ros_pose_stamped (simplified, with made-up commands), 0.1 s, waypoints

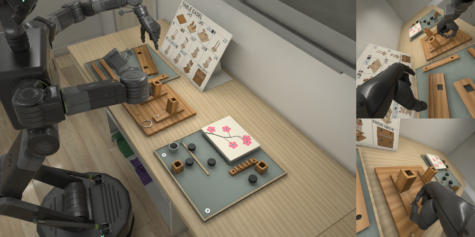R 399 66 916, 1 2 -100, 78 -62 0, 3, tips 18 33 106, 18 58 109, 6 44 67, -10 42 60, -22 41 54. L 505 342 1013, 0 0 -100, -50 87 0, 56, tips 15 2 124, 15 -95 125, 6 -44 74, -10 -40 66, -22 -39 60. Base. Camera 237 -1059 1887, 20 68 -70, 96 -28 0
right_pose: {position: {x: 0.3992, y: 0.0664, z: 0.9155}, orientation: {x: -0.900, y: -0.436, z: -0.010, w: 0.007}}
right_gripper: {position: 0.0027}
right_thumb: {thumb_x: 0.0177, thumb_y: 0.0333, thumb_z: 0.1065}
right_index: {index_x: 0.0182, index_y: 0.0581, index_z: 0.1086}
right_middle: {middle_x: 0.0062, middle_y: 0.0440, middle_z: 0.0672}
right_ring: {ring_x: -0.0100, ring_y: 0.0416, ring_z: 0.0600}
right_little: {little_x: -0.0218, little_y: 0.0406, little_z: 0.0543}
left_pose: {position: {x: 0.5048, y: 0.3424, z: 1.0128}, orientation: {x: -0.257, y: 0.966, z: -0.002, w: 0.000}}
left_gripper: {position: 0.0563}
left_thumb: {thumb_x: 0.0150, thumb_y: 0.0018, thumb_z: 0.1243}
left_index: {index_x: 0.0151, index_y: -0.0954, index_z: 0.1254}
left_middle: {middle_x: 0.0061, middle_y: -0.0435, middle_z: 0.0744}
left_ring: {ring_x: -0.0099, ring_y: -0.0400, ring_z: 0.0663}
left_little: {little_x: -0.0215, little_y: -0.0391, little_z: 0.0599}
base: {forward: 0.0000, left: 0.0000, turn_left: 0.000}

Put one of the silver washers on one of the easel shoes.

right_pose: {position: {x: 0.4002, y: 0.0660, z: 0.9158}, orientation: {x: -0.900, y: -0.436, z: -0.010, w: 0.007}}
right_gripper: {position: 0.0000}
right_thumb: {thumb_x: 0.0177, thumb_y: 0.0364, thumb_z: 0.1047}
right_index: {index_x: 0.0186, index_y: 0.0545, index_z: 0.1070}
right_middle: {middle_x: 0.0062, middle_y: 0.0444, middle_z: 0.0668}
right_ring: {ring_x: -0.0101, ring_y: 0.0416, ring_z: 0.0595}
right_little: {little_x: -0.0212, little_y: 0.0405, little_z: 0.0537}
left_pose: {position: {x: 0.5046, y: 0.3421, z: 1.0126}, orientation: {x: -0.253, y: 0.967, z: 0.000, w: -0.001}}
left_gripper: {position: 0.0560}
left_thumb: {thumb_x: 0.0156, thumb_y: 0.0019, thumb_z: 0.1243}
left_index: {index_x: 0.0155, index_y: -0.0960, index_z: 0.1254}
left_middle: {middle_x: 0.0061, middle_y: -0.0435, middle_z: 0.0750}
left_ring: {ring_x: -0.0097, ring_y: -0.0401, ring_z: 0.0667}
left_little: {little_x: -0.0205, little_y: -0.0391, little_z: 0.0599}
base: {forward: 0.0002, left: 0.0000, turn_left: 0.000}
